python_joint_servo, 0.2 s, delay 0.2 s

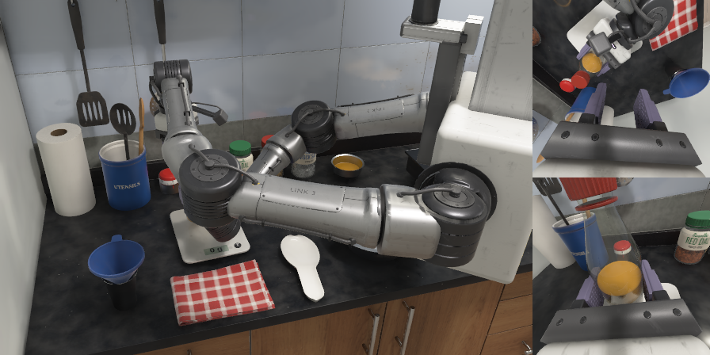R joints 79 -9 -117 61 17 -105 -61, 651 17 118, 79 -61 -10, -61 -79 1, 54. L joints 92 19 -77 71 87 -103 -126, 626 97 280, 0 -1 -100, -4 100 -1, 45. Torso joints 366. Base. Camera 26 929 849, 36 -77 -54, -90 -43 1
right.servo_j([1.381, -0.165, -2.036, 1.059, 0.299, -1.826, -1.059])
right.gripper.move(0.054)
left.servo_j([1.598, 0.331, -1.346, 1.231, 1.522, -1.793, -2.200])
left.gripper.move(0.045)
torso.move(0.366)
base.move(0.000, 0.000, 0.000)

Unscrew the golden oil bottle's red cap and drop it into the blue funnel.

right.servo_j([1.386, -0.164, -2.033, 1.064, 0.301, -1.829, -1.061])
right.gripper.move(0.049)
left.servo_j([1.633, 0.122, -1.398, 0.988, 1.519, -1.756, -2.649])
torso.move(0.364)
